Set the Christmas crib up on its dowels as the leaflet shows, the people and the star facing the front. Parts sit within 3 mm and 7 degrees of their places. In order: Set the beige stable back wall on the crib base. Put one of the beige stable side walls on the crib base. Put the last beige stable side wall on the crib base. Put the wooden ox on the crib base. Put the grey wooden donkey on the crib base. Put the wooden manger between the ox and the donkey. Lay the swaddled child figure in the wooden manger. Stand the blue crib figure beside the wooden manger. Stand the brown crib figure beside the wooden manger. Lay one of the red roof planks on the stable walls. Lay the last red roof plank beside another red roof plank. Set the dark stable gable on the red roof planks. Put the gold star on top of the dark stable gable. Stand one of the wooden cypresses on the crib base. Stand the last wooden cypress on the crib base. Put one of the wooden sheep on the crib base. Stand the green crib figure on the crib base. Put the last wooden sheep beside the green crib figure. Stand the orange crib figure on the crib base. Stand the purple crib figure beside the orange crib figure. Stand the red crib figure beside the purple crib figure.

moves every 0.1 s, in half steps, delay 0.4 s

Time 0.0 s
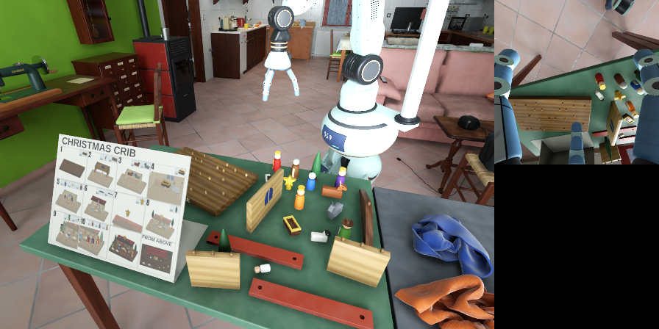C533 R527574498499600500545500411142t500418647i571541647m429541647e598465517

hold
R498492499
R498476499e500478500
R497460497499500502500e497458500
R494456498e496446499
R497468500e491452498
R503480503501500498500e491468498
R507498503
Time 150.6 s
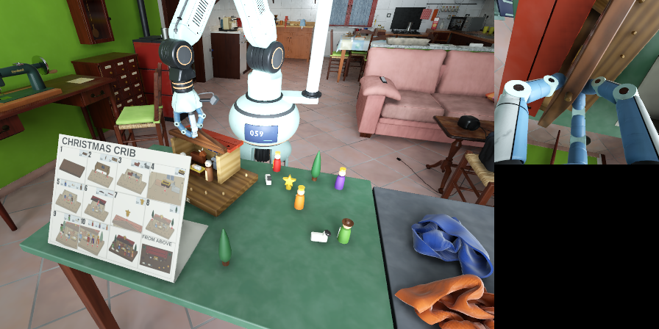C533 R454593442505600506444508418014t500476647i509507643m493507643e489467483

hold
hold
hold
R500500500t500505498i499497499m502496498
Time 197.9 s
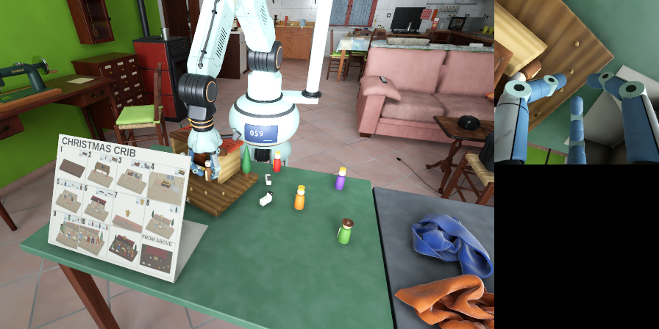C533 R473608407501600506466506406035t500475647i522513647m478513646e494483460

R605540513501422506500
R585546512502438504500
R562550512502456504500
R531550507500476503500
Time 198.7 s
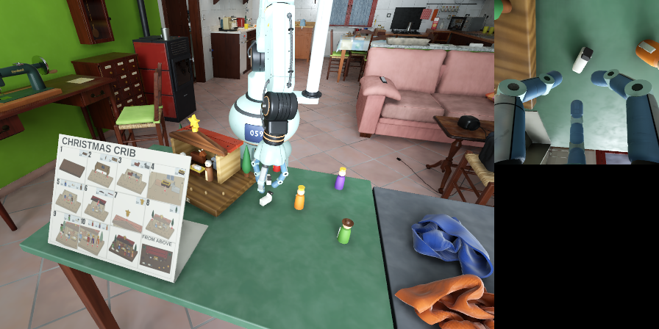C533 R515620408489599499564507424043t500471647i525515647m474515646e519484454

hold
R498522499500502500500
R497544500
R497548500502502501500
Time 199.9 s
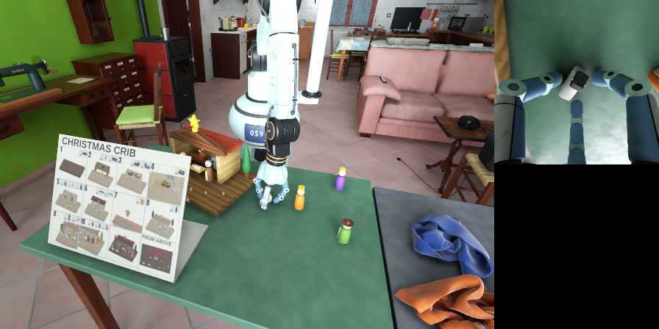C533 R516636408489599500567508426043t500471647i525515647m474515646e520495446

Rt500506500i496497500m503498500
Rt500506500i496497500m503498500
Rt500501499i498499500m499500500
Rt500505498i495497498m504497498
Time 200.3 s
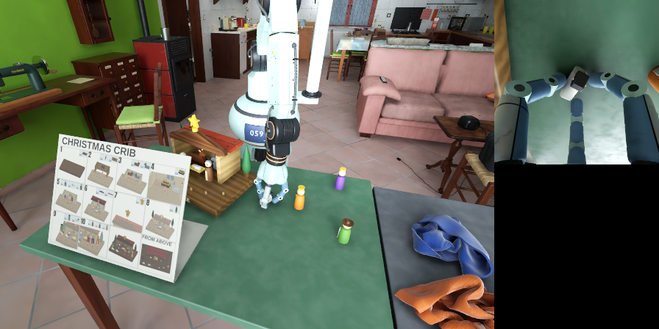C533 R516636408489599500567507426032t500478647i521512647m478513646e520495446

Rt500509496i491494495m510494496
Rt500512495i488492493m514491494
Ri491493495m511491495
Rt500513494i494491496m505492497
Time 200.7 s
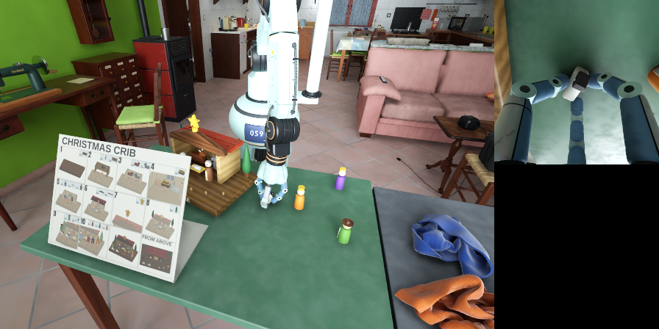C533 R516636408489599500567507426028t500480647i519511647m479513646e520495446

Ri498491498m500493499
Rt500512495i495493497m504494497
hold
R500496500
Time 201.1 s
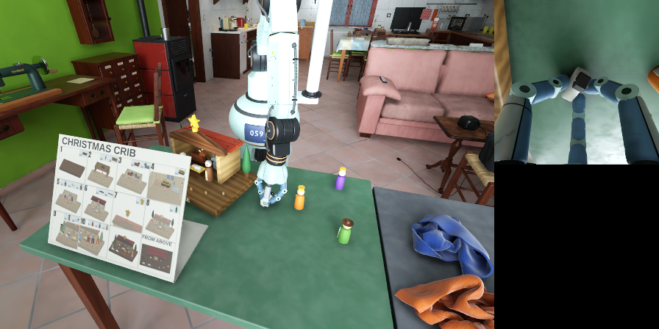C533 R516636408489599500567507426016t500481647i510510643m489510643e520495446

R500480500498502499500
R496460499498504499500
R474448497500510500500
R451444494500518500500
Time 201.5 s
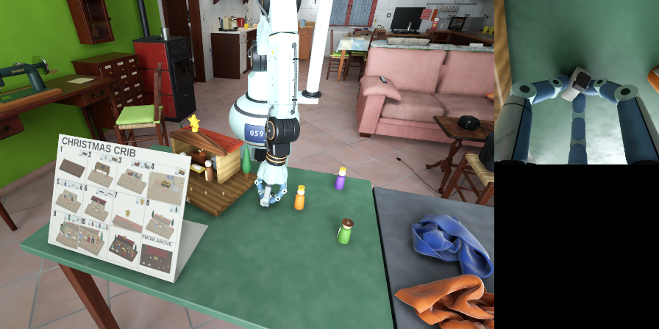C533 R516636408489599500567507426016t500481647i509510643m489510643e520495446

R419446489501530498500t500509496i500495499m500496500
R393454486500540497500
R375466490500548497500
R367472496498554499500
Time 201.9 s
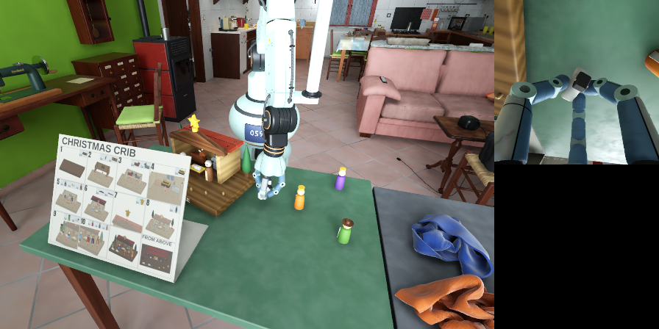C533 R513627408489599499563507423016t500481647i509510643m489510643e519490450

R370480506500558500500i499494498m501495498
R369484516500560500500
R371492530502560501500
R370494544502562501500t500510496i498494499
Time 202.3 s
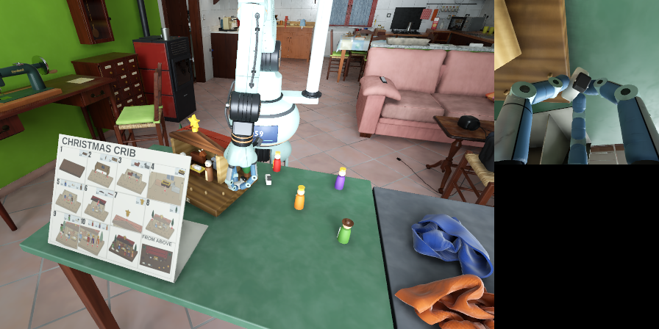C533 R489618405492600502537505407016t500481647i509511643m489511644e506485454

R378498556502560501500i497493498m502495498
R385502564502554501500t500512495i496493497m504494498
R392506567503546503500i496492496m504494497
R402510565503540503500
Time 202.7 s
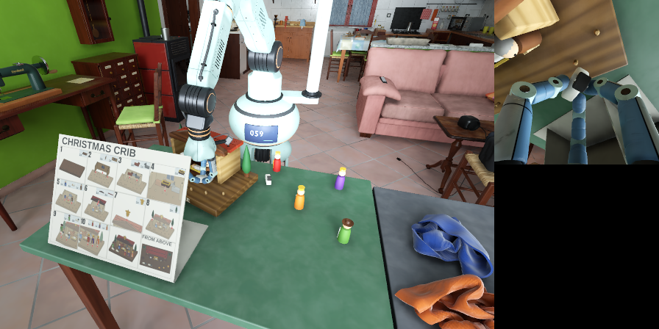C533 R458615412495600506486506401016t500481647i509510643m489510643e487487459

R425520552500530503500
R446532542500520503500t500511495i498494498m501495499
R472538522502510501500t500509496i500495499m499496500
R489538507502504501500
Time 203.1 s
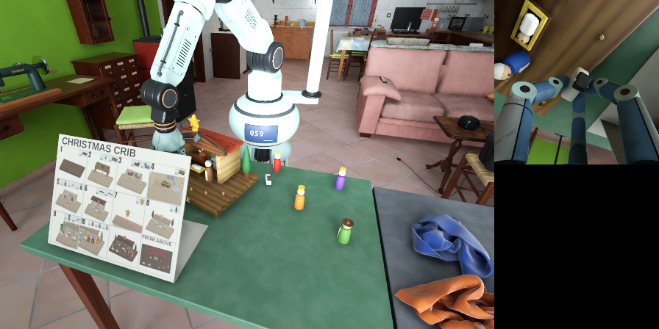C533 R437615424497600509455507411016t500481647i509510643m489510643e476488463

R497524500
Ri500494499
hold
hold
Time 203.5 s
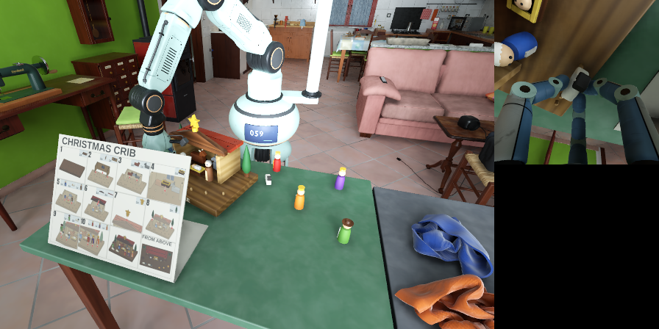C533 R427622431498599510443507418016t500481647i509510643m489510643e468493465

R504502498503500500500
R505504497504498498500
R503506497504498498500
R500508500
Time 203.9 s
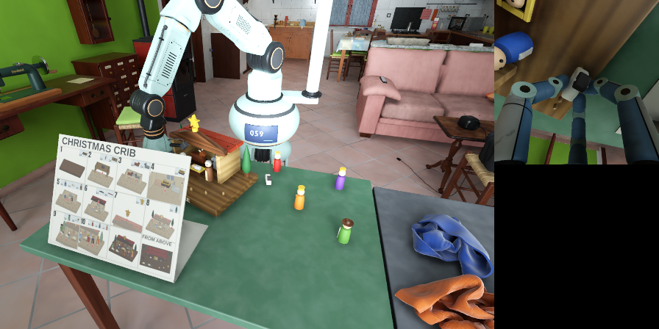C533 R426624432497599510443507418016t500481647i509510643m489511643e467495464

R500508500
R500508500
R500508500
R500508500
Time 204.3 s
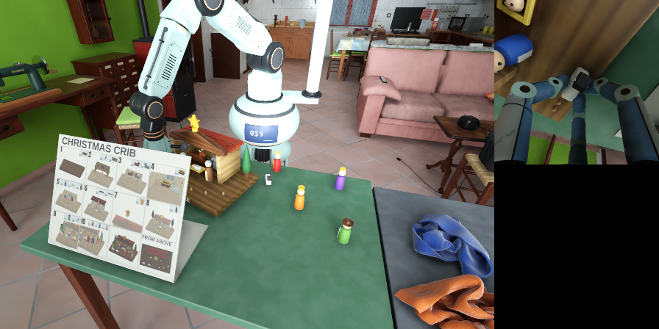C533 R427625431498599513444509418016t500481647i509510643m489511643e467496463

R500508500
R500508500
hold
R500502500
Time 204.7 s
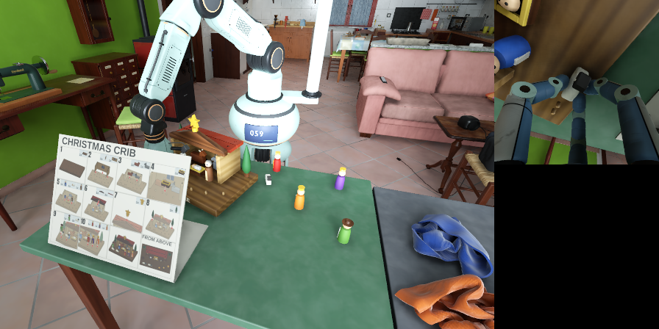C533 R427627431498599513444509418016t500481647i509510643m489511643e466497463

hold
hold
Rt500507497i500496500m499497500
Rt500501498i506500501m494500501
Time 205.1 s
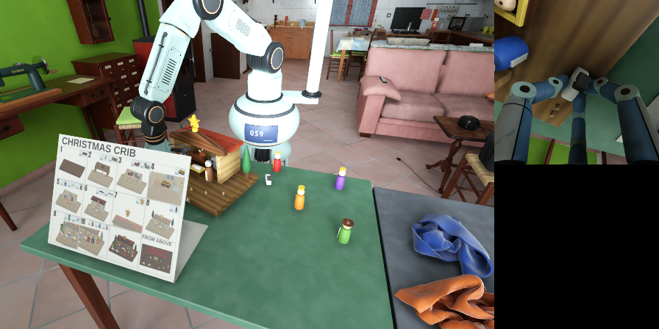C533 R427628431498599513444509418016t500481647i509510643m489510643e466498462

Rt500493500i512503503m489503503
Rt500491500i514504503m487504503
Rt500491500i513503502m489503502
Rt500496500i506502501m495502501
hold
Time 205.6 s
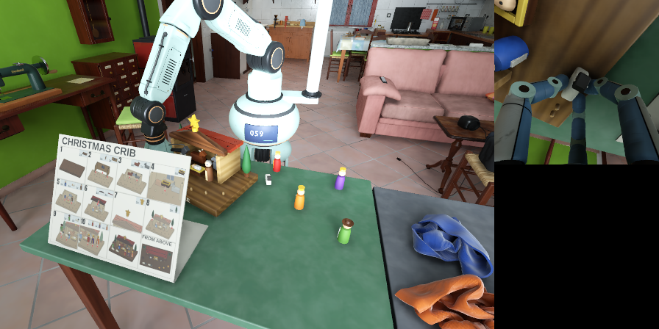C533 R427628431498599513444509418020t500480647i512511644m486511644e466498462

hold
hold
hold
R500478500
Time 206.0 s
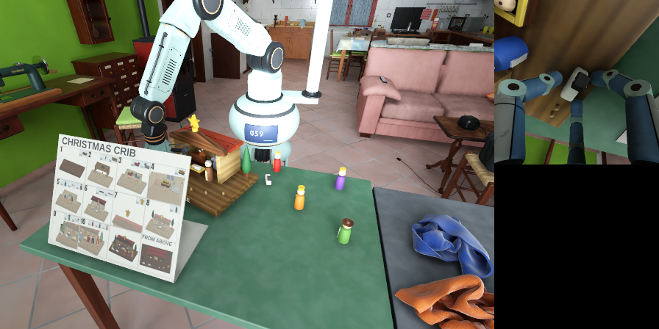C533 R427628431498599513444509418042t500471647i525514647m475515647e466498462

R501454498
R511438496500492497500
R526436487500482497500
R552442473500470497500
R581452460499460494500
R603462452499450492500
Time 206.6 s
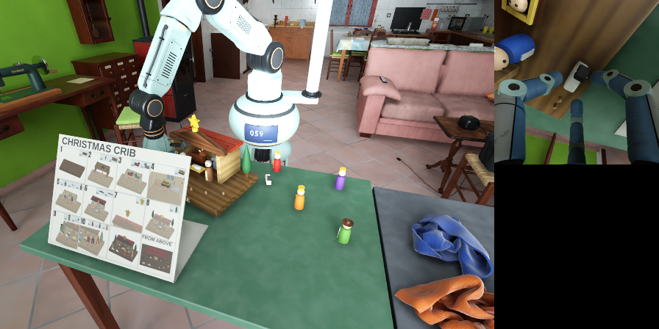C533 R427622431498599512445509417042t500471647i525514647m475515647e467495464

R613470445499440492500
R617478443498432493500
R618484446496428492500
R621488445498424490500
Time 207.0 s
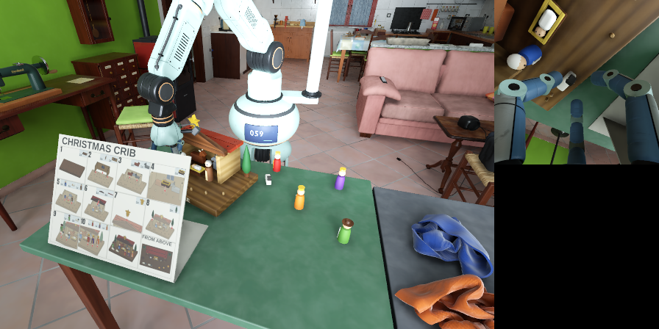C533 R441610424498599511467510406042t500471647i525514647m475515647e476486465

R621488445498420490500
R621490448498418490500
R622492449496416492500
R624494451496416492500
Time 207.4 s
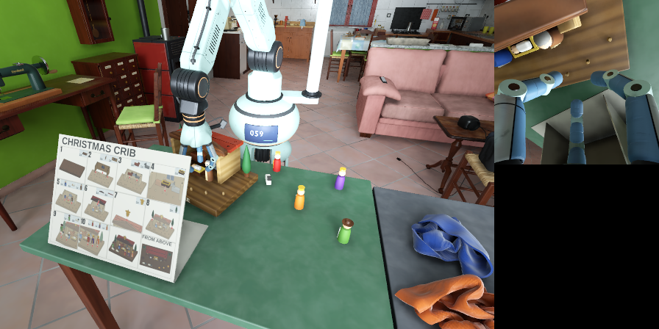C533 R466606412498600509519509402042t500471647i525514647m475515647e490481463

R624496451498416493500
R625496449497418495500
R621498451497422495500
R624502451497424495500
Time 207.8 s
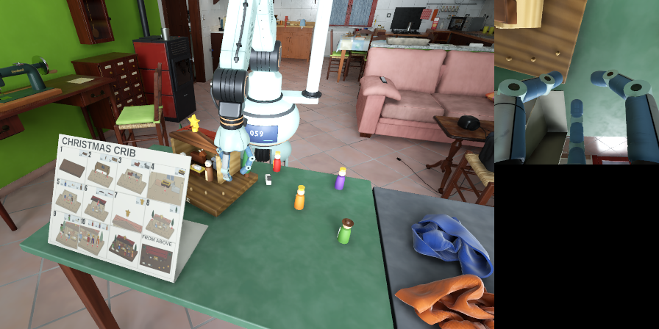C533 R493603401498600506572505431042t500471647i525514647m475515647e503480459

R620504453497430495500
R621506451495436496500
R621508451497442497500
R622514449497450497500
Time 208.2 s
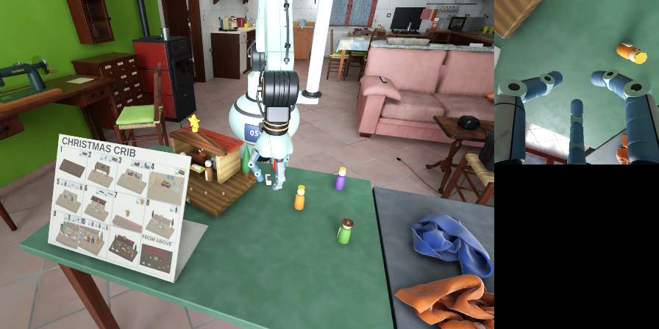C533 R520603390499600504599502485042t500471647i525514647m475515647e516483455

R613522452497460497500
R597530459498478499500
R576536469498494499500
R547542479
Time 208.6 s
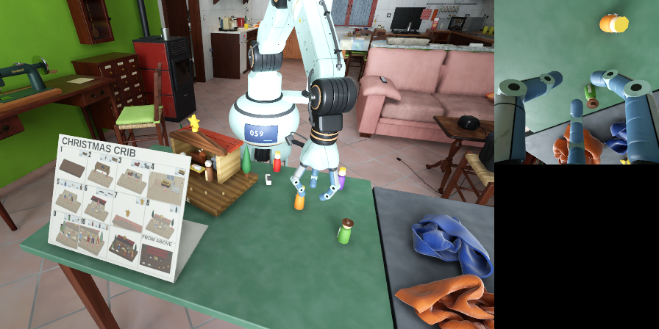C533 R550605378499600501593500536042t500471647i525514647m475515647e533494448

R520542491498500499500
R507528498
R500510500
hold
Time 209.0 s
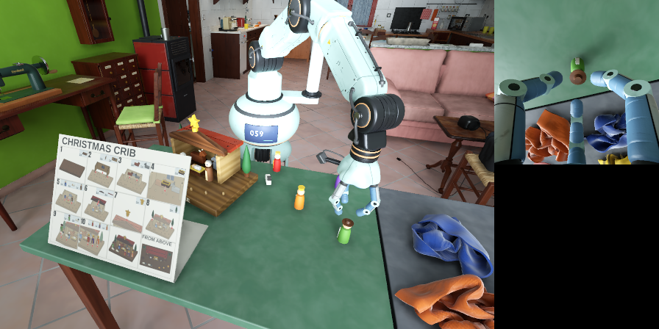C533 R566611372500600501589500545042t500471647i525514647m475515647e541505444

hold
R500520500
R499538502500498500500
R497548500
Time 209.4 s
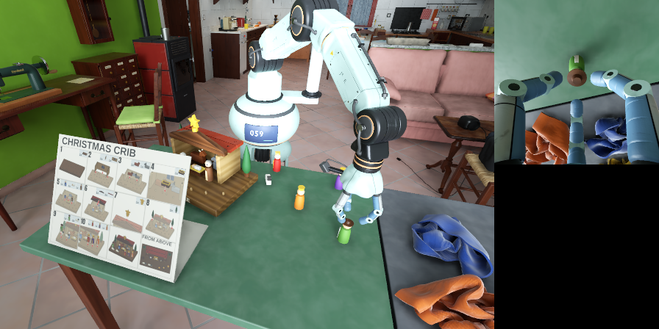C533 R568616371500600500589500545042t500471647i525514647m475515647e543510442

R498548499
R500544500
R500534500
R500518500
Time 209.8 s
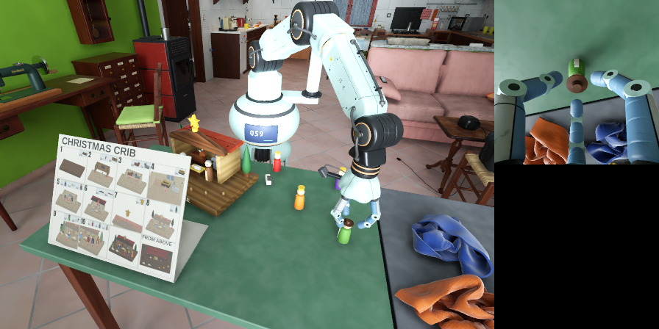C533 R568621371500600500589500546042t500471647i525514647m475515647e543512441

hold
hold
Rt500505500i495497500m504497500
hold
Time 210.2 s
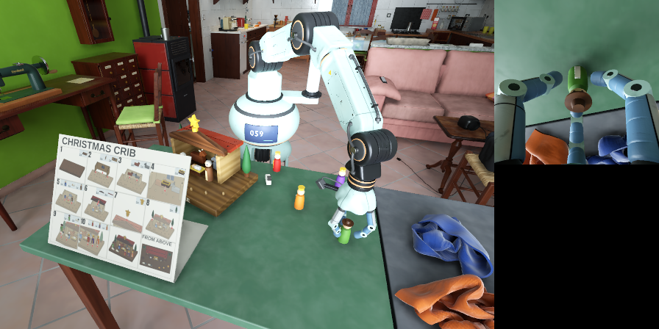C533 R567629371500600500589500546042t500471647i525514647m475515647e543518439

Rt500505500i495497500m505497500
Rt500505500i495497500m505497500
Rt500505500i495497500m505497500
Rt500505500i495497500m505497500
Rt500505500i499499500m501500500
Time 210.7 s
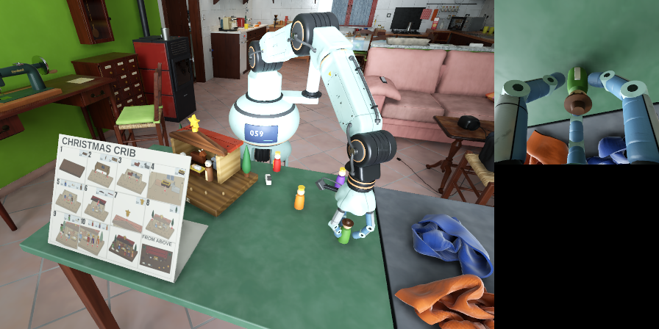C533 R568629371500600500589500546033t500476647i521512647m478512647e543519439

Rt500503499i495497498m504498498
R500502500t500506497i490494495m510495495
Rt500510495i485491492m515491492
Rt500510495i485492492
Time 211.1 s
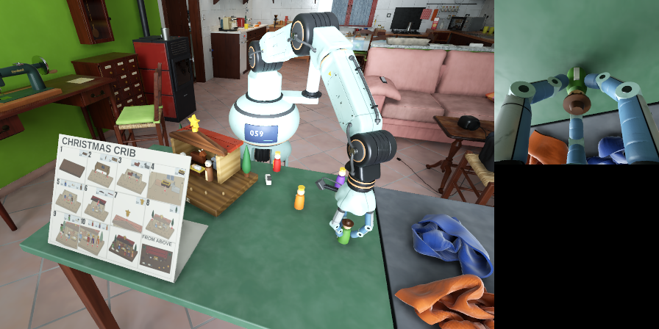C533 R568629371500600500589500546024t500480647i518510648m482510647e543518439

hold
Ri485493492
hold
hold
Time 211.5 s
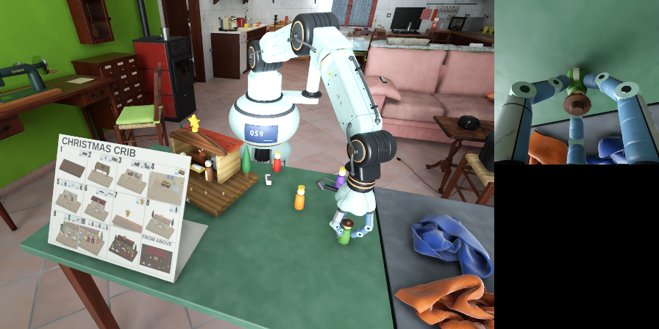C533 R568630371500600500589500546022t500482647i517509647m483510646e543519439

R500480500
R499456502500506500500
R485434509500518500500
R469422516500532500500
R441420529500546500500
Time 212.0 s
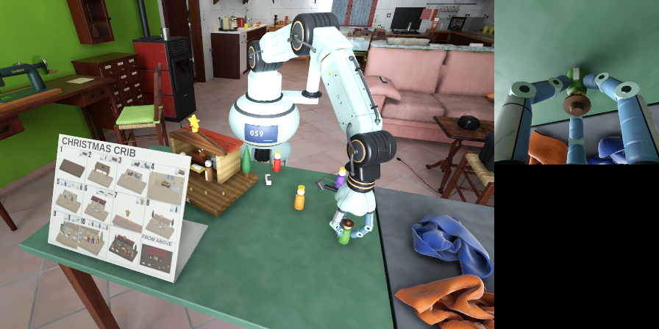C533 R567630371500600500589500546022t500482646i516509647m483510646e543519439

R414426544500560500500
R398440554502568501500
R390452558502576501500
R386462560502584501500i485494493
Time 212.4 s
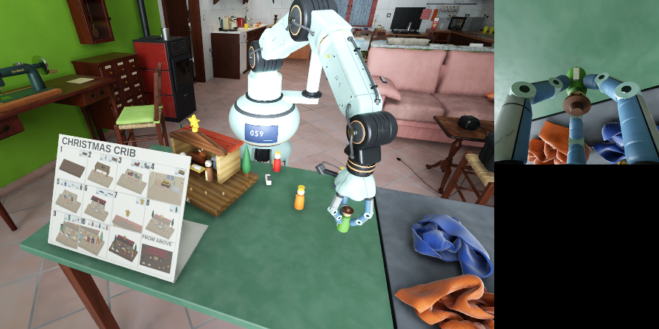C533 R564617373500600500594500534022t500482646i516509647m483510646e541508443

R383470560502588501500
R380474560502594501500
R383476557502596501500
R380474557502602501500
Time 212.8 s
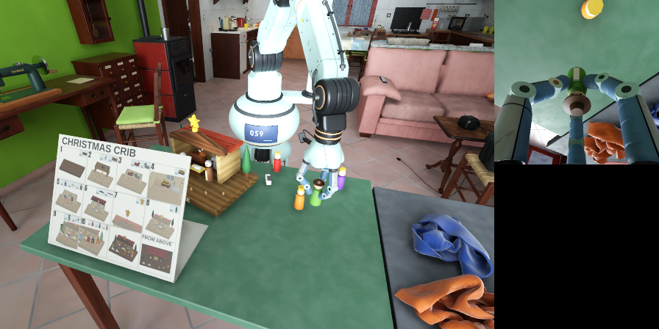C533 R544603384500600499599500485022t500482646i516509647m483509646e529488452

R381472556502604501500
R385468554500604503500
R383462553500608503500
R387460555502608501500
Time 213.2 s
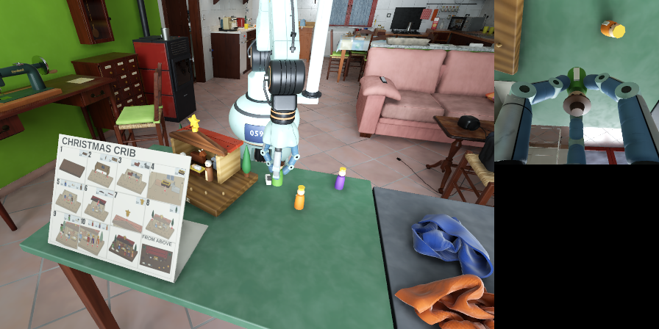C533 R518597396500600499567499426022t500482646i516509647m483509646e517477461

R388460559502608501500
R390464563502608501500
R393466566500604503500
R391470569500606503500
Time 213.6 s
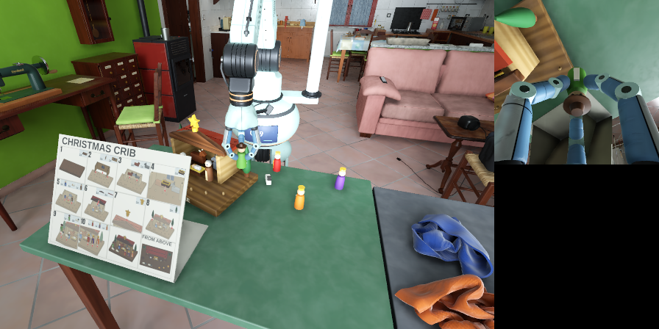C533 R493591408500600499495499400022t500482646i516509647m483509646e506469472

R390476571502604501500m515493493
R388484572502602501500
R390492571500598503500
R391508572500594503500
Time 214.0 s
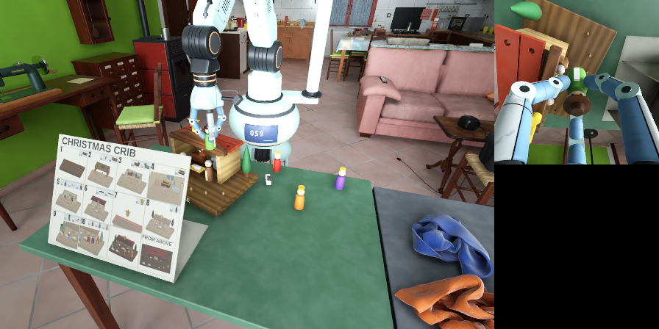C533 R469582422500600500424500435022t500482646i516509647m483509646e499464482

R393526570502590501500
R399552565502586501500
R410574558502580501500
R431598545500572503500
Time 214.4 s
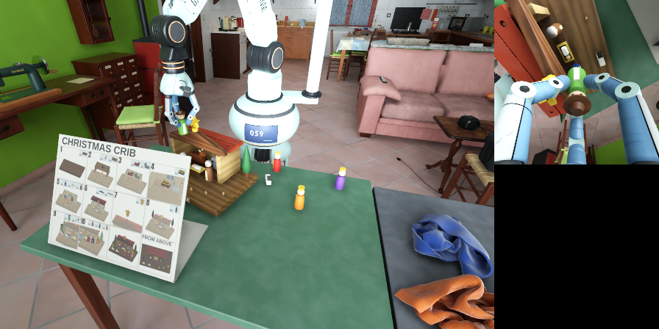C533 R445579438500600500400500506022t500482646i516509647m483510647e491463489

R453610529500564503500
R472612519500552503500
R485596509500538503500
R496576502502524501500
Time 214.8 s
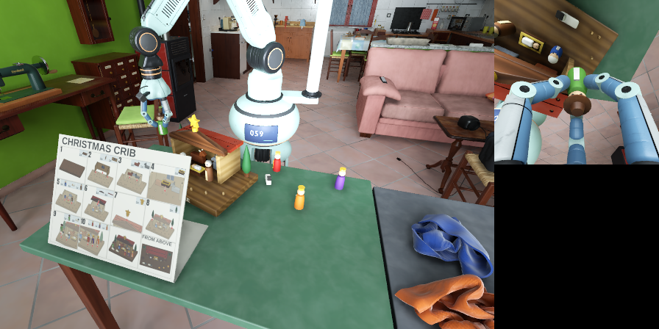C533 R423589452501600500424500565022t500482646i516509647m483510647e477469489

R500552497502510501500i484495493
R501530498
R500510500499500502500
hold
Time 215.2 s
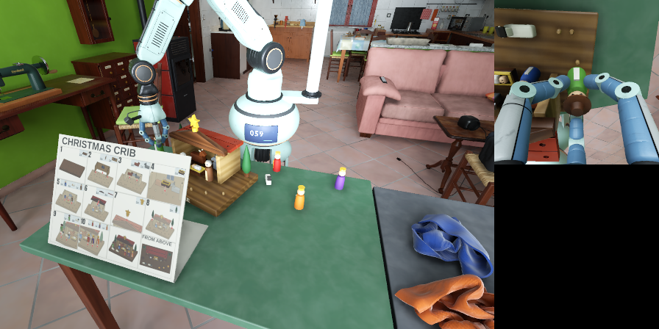C533 R416611457500600500456500590022t500482646i516509647m483510647e463481484

hold
R501502498502498501500
R500504497502494501500
R500506497
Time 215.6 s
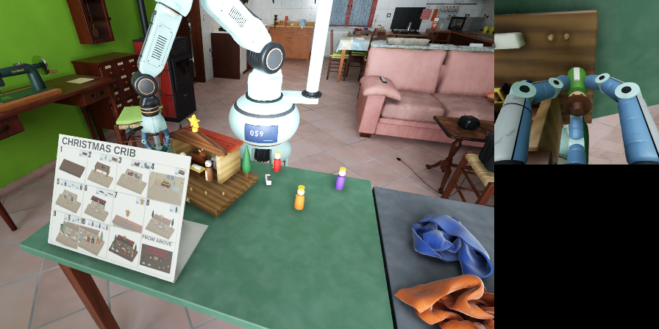C533 R416618457500600501460499592022t500482646i516510647m483510647e460485481

R500508500
R500508500
R500508500
R500508500
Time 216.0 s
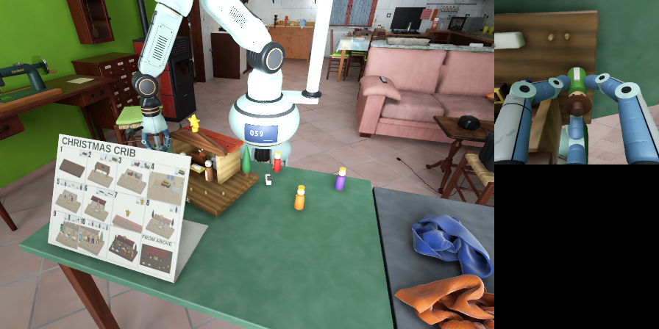C533 R416619457499600501458498591022t500482646i516510647m483510647e460485481

R500508500
R500508500i485493492m516494492
R500508500
hold
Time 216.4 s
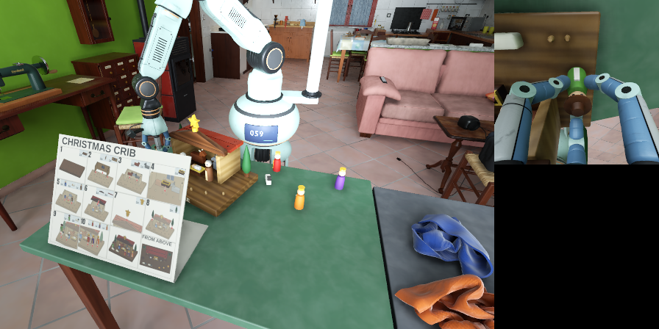C533 R416620457499600501458498591022t500482646i516510647m483510647e459487480

hold
hold
Rt500504498i492497497m508496497
Rt500499500i499500500m500499500
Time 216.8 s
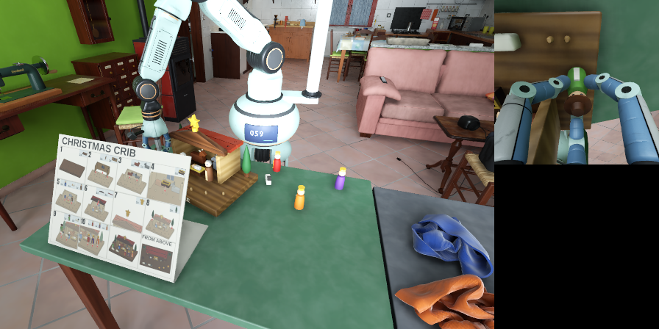C533 R416622457499600501458498591022t500482646i516510647m483510647e459488480

Rt500498500i502501500m498501500
Rt500496500i503502500m497502500
R500502500t500492500i507504500m494504500
Rm494504499
Rm496502500
